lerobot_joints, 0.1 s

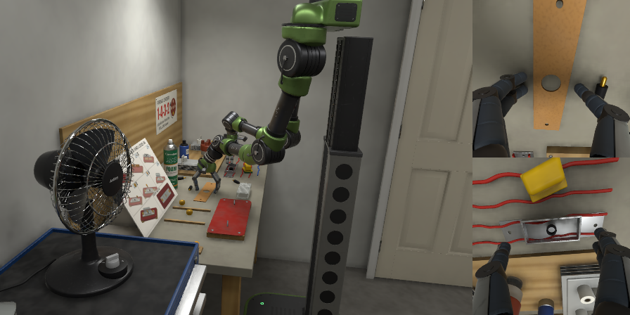R joints 33 -3 104 -34 -78 -122, 384 -487 76, 0 0 -100, 0 100 0, 126, tips 0 -75 146, 12 74 147, -12 74 146. L joints -50 16 70 -32 -61 -124, 456 -152 16, -1 0 -100, 100 -7 -1, 73, tips 0 46 145, 12 -45 147, -12 -45 146. Torso joints 750. Base. Camera 139 1495 700, 10 -95 -30, -99 -12 4
{"right_j1.pos": 32.6, "right_j2.pos": -3.4, "right_j3.pos": 103.8, "right_j4.pos": -33.7, "right_j5.pos": -78.1, "right_j6.pos": -122.2, "right_grip.pos": 100, "right_thumb_x.pos": 0.0, "right_thumb_y.pos": -75.1, "right_thumb_z.pos": 145.5, "right_index_x.pos": 11.5, "right_index_y.pos": 73.8, "right_index_z.pos": 146.9, "right_middle_x.pos": -11.5, "right_middle_y.pos": 73.8, "right_middle_z.pos": 146.4, "left_j1.pos": -50.3, "left_j2.pos": 15.9, "left_j3.pos": 70.1, "left_j4.pos": -32.3, "left_j5.pos": -60.7, "left_j6.pos": -123.8, "left_grip.pos": 58, "left_thumb_x.pos": 0.0, "left_thumb_y.pos": 45.6, "left_thumb_z.pos": 145.4, "left_index_x.pos": 11.5, "left_index_y.pos": -45.1, "left_index_z.pos": 146.7, "left_middle_x.pos": -11.5, "left_middle_y.pos": -44.7, "left_middle_z.pos": 146.5, "t1.pos": 749.9, "forward.pos": 0.0, "left.pos": 0.0, "turn_left.pos": 0.0}

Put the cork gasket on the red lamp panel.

{"right_j1.pos": 32.6, "right_j2.pos": -3.4, "right_j3.pos": 103.8, "right_j4.pos": -33.7, "right_j5.pos": -78.1, "right_j6.pos": -122.2, "right_grip.pos": 100, "right_thumb_x.pos": 0.0, "right_thumb_y.pos": -74.4, "right_thumb_z.pos": 145.6, "right_index_x.pos": 11.5, "right_index_y.pos": 73.6, "right_index_z.pos": 147.1, "right_middle_x.pos": -11.5, "right_middle_y.pos": 73.5, "right_middle_z.pos": 147.2, "left_j1.pos": -50.5, "left_j2.pos": 15.7, "left_j3.pos": 70.1, "left_j4.pos": -32.9, "left_j5.pos": -60.4, "left_j6.pos": -123.3, "left_grip.pos": 51, "left_thumb_x.pos": 0.0, "left_thumb_y.pos": 41.2, "left_thumb_z.pos": 145.4, "left_index_x.pos": 11.5, "left_index_y.pos": -40.2, "left_index_z.pos": 146.7, "left_middle_x.pos": -11.5, "left_middle_y.pos": -40.0, "left_middle_z.pos": 146.5, "t1.pos": 749.7, "forward.pos": 0.1, "left.pos": 0.1, "turn_left.pos": 0.0}
